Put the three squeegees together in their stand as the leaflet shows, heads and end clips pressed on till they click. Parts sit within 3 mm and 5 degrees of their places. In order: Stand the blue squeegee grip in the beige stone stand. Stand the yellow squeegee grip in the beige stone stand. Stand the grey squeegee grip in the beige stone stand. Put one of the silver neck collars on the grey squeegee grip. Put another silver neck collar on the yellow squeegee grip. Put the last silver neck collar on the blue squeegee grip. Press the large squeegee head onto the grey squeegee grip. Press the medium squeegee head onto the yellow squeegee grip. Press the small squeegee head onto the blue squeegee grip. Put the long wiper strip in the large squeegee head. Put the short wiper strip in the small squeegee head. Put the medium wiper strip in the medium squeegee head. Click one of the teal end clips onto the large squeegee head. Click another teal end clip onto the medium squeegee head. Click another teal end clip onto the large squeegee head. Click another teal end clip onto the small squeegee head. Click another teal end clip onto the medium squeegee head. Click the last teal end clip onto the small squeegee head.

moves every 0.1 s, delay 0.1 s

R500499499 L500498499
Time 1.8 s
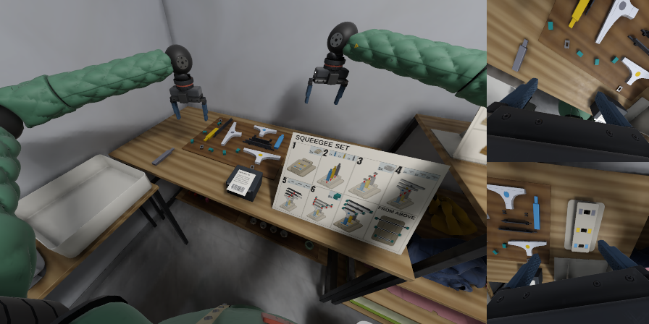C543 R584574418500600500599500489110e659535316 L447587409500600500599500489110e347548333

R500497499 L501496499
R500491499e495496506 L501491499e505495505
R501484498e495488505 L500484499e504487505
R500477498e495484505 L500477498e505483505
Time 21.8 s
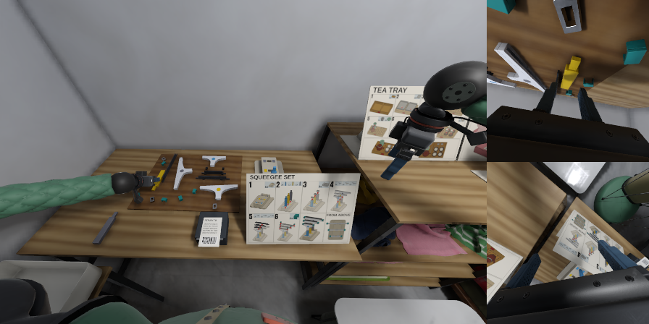C543 R607584334500600500434500425110e696546245 L384664392503571571400500504041e310565268

hold
hold
L501500499
L501503499
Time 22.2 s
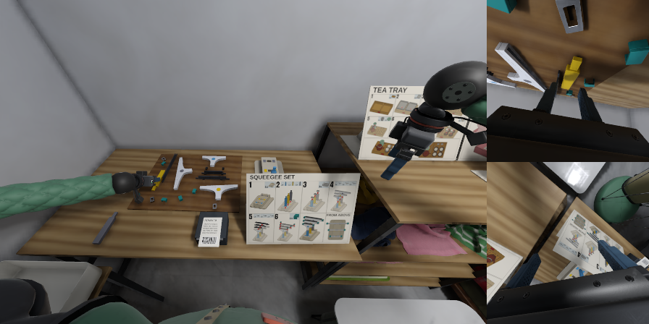C543 R607584334500600500434500425110e696546245 L384664392503571571400500504041e310566269

L500507499
L500510498
L500512498
L500512498
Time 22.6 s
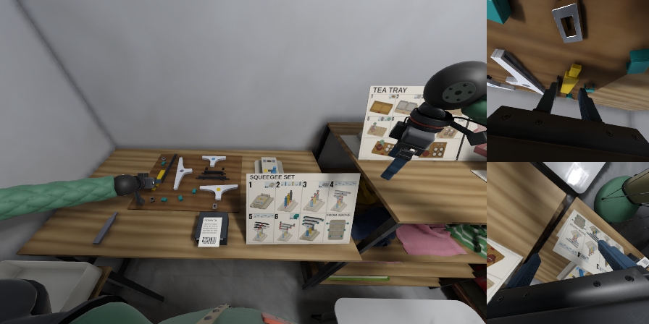C543 R607584334500600500434500425110e696546245 L384668392503571571400500504041e310567270

L501508499
L501505499
hold
hold
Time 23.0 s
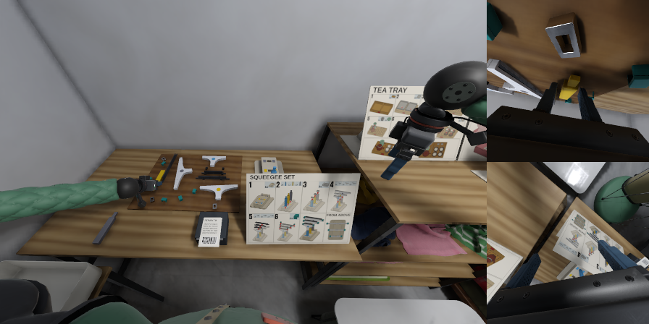C543 R607584334500600500434500425110e696546245 L385672392503571571400500504041e311568271

hold
hold
L500498499500500500460
hold
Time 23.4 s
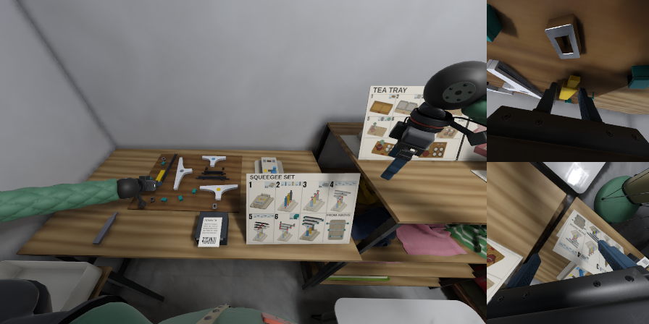C543 R607584334500600500434500425110e696546245 L384672392503571571400500504041e311568271

hold
L501499499
L501498499
L501494499
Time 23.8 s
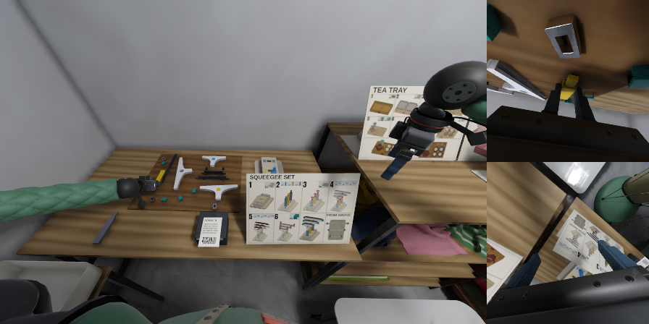C543 R607584334500600500434500425110e696546245 L385672392503571571400500504025e311568271

L501488499
L503476499
L508465500
L516455502499500500500
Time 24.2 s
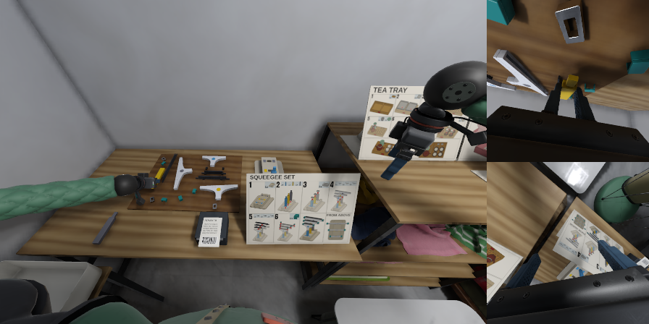C543 R607584334500600500434500425110e696546245 L385665392503571571400500504025e310567270

L525450504498500500500
L535452506496500500500e505499520
L545457506492500500500
L554463507487500501500
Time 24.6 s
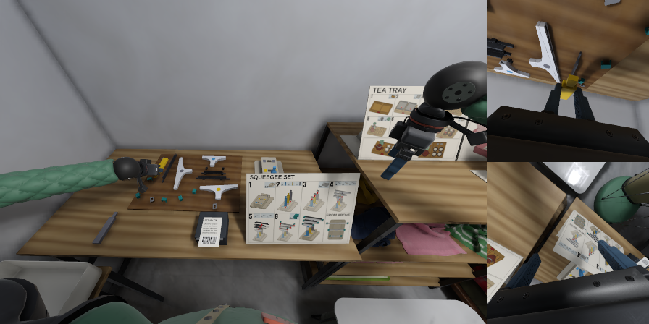C543 R607584334500600500434500425110e696546246 L397646394502574567400500504025e311564271

L558472506484500501500
L561477507482500501500
L563482506480500501500e534508573
L564485506480500500500e541504575
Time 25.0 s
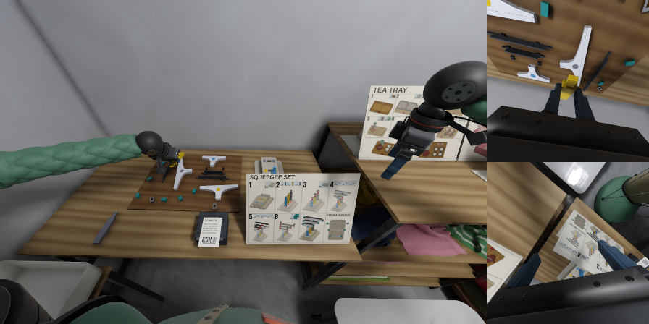C543 R607584334500600500434500425110e696546245 L422635397502588548400500504025e318568293

L564488506480499500500
L564490506480499501500
L566492506480500501500
L565494506480500501500
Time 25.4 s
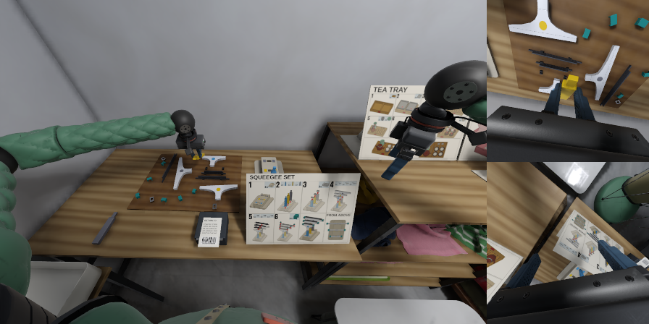C543 R607584333500600500434500425110e696546245 L449630399500598519400500503025e336569322

L564495506481500500500e561505556
L565496505481500500500e566505553
L563497505481500500500e568508547
L563499506481500500500e570511542
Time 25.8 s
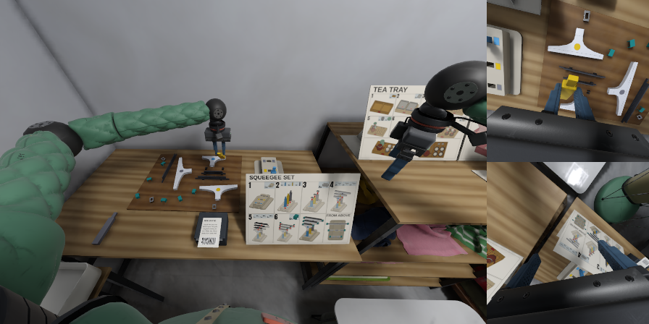C543 R607584333499600500434500425110e695546244 L477629402499599490400500503025e362571346

L563499507481499500500e574512538
L564502506480499500500e578514534
L563502506481500500500e579516528
L563504506481500500500e582517523
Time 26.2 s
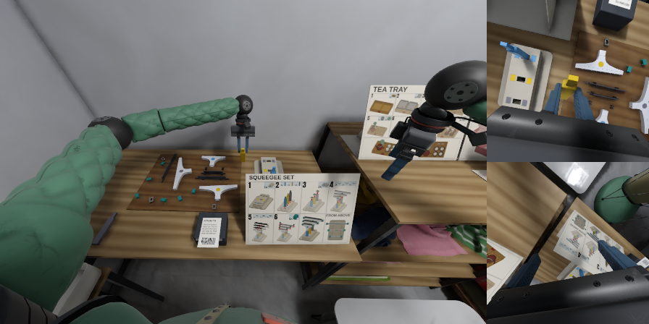C543 R606584333499600500434500425110e695546244 L504630405499592461400500502025e391575362

L562506505481500500500e585508520
L556509505483500500500e581501515
L547511505486499500500e573507508
L535513503489499500500e561515502
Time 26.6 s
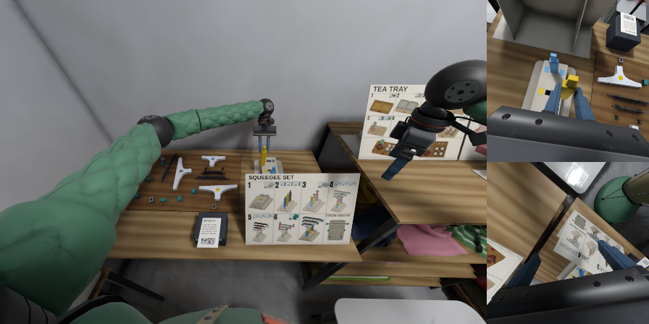C543 R606584333499600500434500425110e694546244 L530633408498578437400500503025e422578369

L522513501492500500500e547515499
L509509500
L503506499499500500500
hold
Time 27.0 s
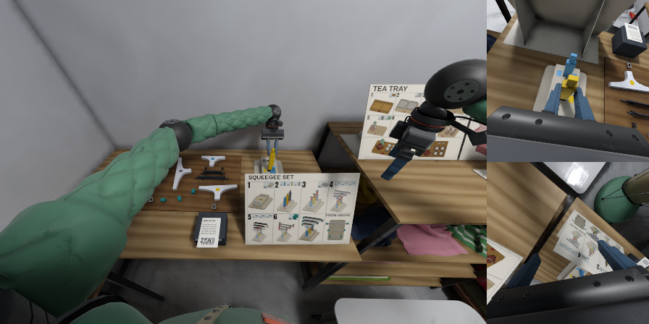C543 R606584332499600500434500425110e694545244 L538638408498571430400500502025e439583370

L499500499
hold
hold
hold
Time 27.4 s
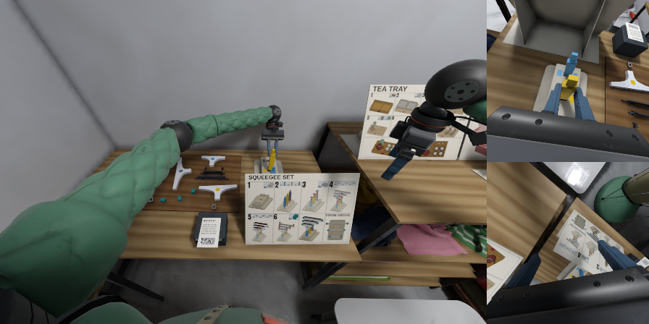C543 R606584333499600500434500425110e694546244 L539639408498571430400500502025e439583370

hold
L497498499
L496498498
hold
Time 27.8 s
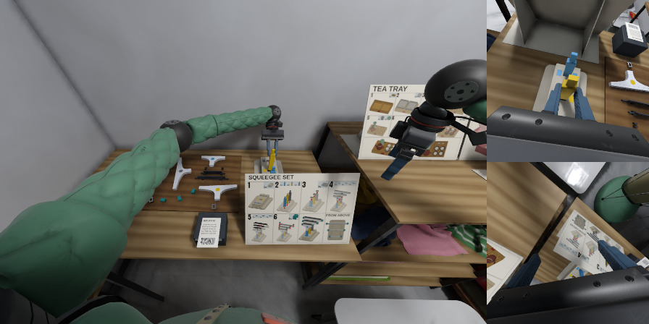C543 R606584333499600500434500425110e694546244 L539639408498571430400500502025e439583370

hold
hold
L499499499
L499501499
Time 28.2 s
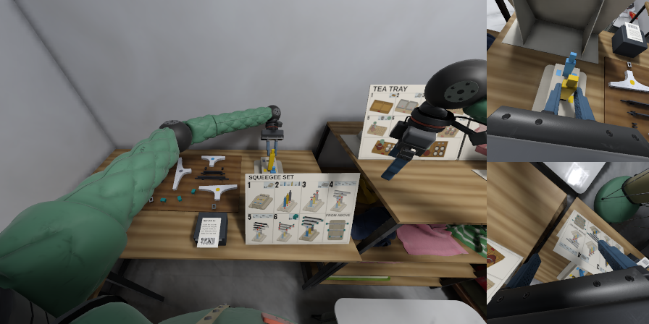C543 R606584333499600500434500425110e694546244 L538639408498571430400500502025e439583370

L499503499
L499504499
L499504499
L499504499
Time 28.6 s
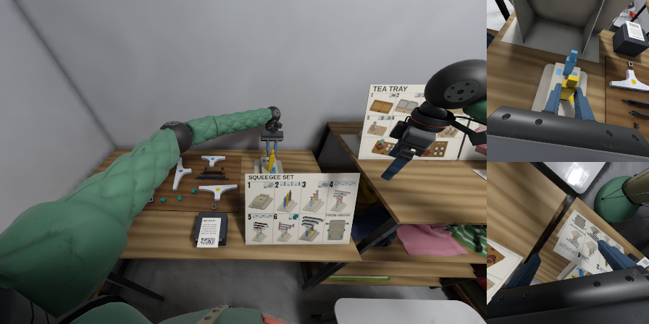C543 R606584333499600500434500425110e694546244 L538641408498571430400500502025e439584369

L499504499
L499505498
L499504498
L499504499
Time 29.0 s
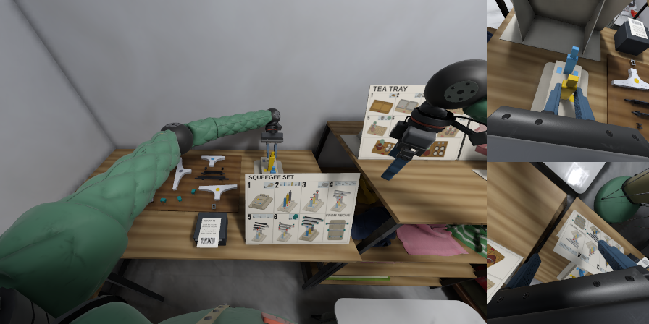C543 R606584333499600500434500425110e694546244 L538644408498571430400500502025e439585369

L499504499
L499504498
L498504498
L498504498
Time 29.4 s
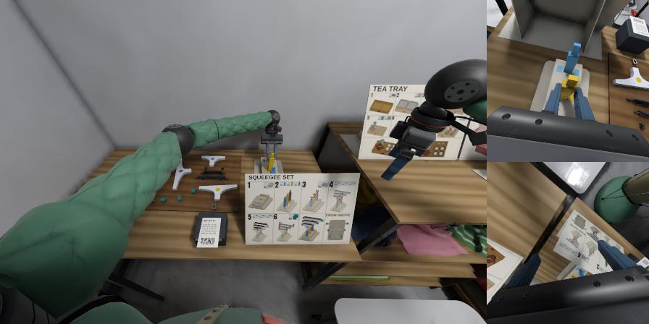C543 R606584332499600500434500425110e694546244 L538646408498571430400500502025e440587369

L499504499
L499504498
L499504498
L499504498
